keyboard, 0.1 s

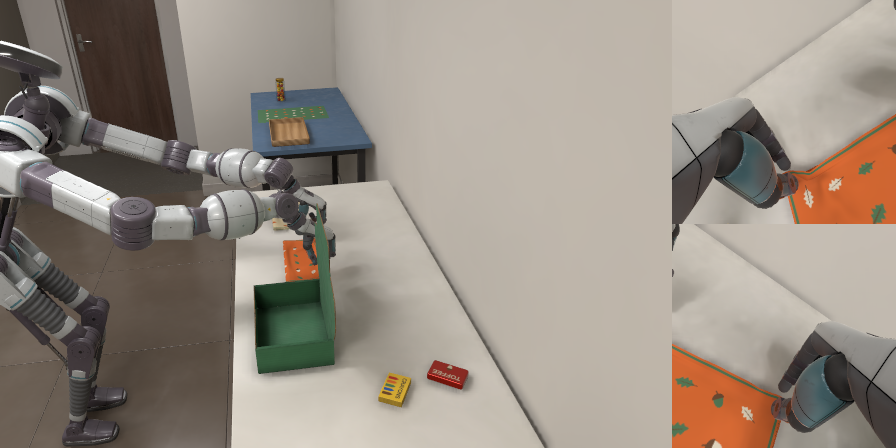R -81 978 1595, -1 100 0, 99 1 14, 3, tips 22 43 153, 23 76 156, 8 55 92. L -111 980 1816, -3 100 -1, -99 -3 -15, 0, tips 24 -42 153, 24 -72 155, 9 -54 92. Base. Camera 1041, -1 47 88, 100 3 0

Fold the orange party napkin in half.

R> a8 r2 s1 z14 thumb -1 -2 1 index 0 2 0 L> a11 r2 w19 z18 thumb -3 1 1 index 1 4 0
